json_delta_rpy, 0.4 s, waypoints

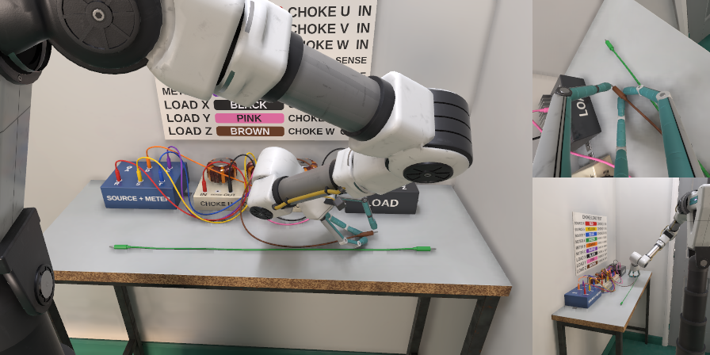R 346 -604 17, 4 -72 -69, -5 69 -72, 21, tips 0 -29 200, 9 6 200, -10 6 199. Base. Camera -383 -293 616, 86 -10 -50, -14 -99 -3

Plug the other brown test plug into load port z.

{"arm": {"position": {"x": -0.1, "y": 1.0, "z": 1.0}, "rotation": {"roll": -3.9, "pitch": -0.4, "yaw": 0.0}, "thumb": {"thumb_x": 0.0, "thumb_y": -0.8, "thumb_z": 0.0}, "index": {"index_x": -0.7, "index_y": -0.2, "index_z": -0.5}, "middle": {"middle_x": -0.5, "middle_y": 0.6, "middle_z": -0.3}}}
